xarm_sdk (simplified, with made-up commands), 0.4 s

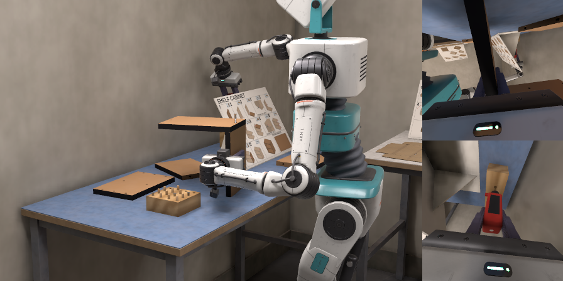R 552 -611 182, -12 -48 -87, 97 -24 -1, 42. L 330 38 124, -2 -100 2, 100 -2 -2, 18. Base. Camera -289 1996 605, 34 -92 -21, -94 -34 0
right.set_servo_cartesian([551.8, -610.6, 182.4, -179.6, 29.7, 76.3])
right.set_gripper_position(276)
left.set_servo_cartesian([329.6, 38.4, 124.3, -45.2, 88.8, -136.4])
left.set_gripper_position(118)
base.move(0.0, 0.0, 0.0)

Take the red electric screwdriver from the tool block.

right.set_servo_cartesian([552.0, -604.5, 250.3, -179.7, 29.8, 76.3])
right.set_gripper_position(210)
left.set_servo_cartesian([329.6, 38.6, 123.5, 132.1, 89.6, 41.0])
left.set_gripper_position(0)
base.move(-0.1, 0.0, 0.0)
